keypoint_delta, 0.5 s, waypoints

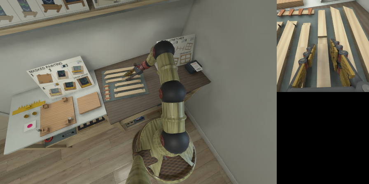R -114 875 638, -80 58 -17, -21 0 98, 40. Base. Camera 913, 0 88 47, 100 0 0

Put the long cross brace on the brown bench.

R500500500496500521505500478 B500500500
